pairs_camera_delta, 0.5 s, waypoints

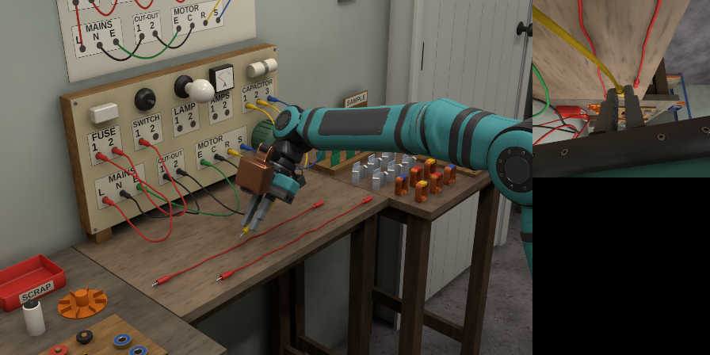R -34 96 1363, -45 89 -8, 81 37 -46, 10. Base. Camera 723, -3 -91 -41

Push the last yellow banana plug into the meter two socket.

position x=-3 y=-47 z=-33 rotation rx=+33.7 ry=+19.5 rz=+10.0 grip=-10 | base forward=+0 left=+0 turn_left=+0.0
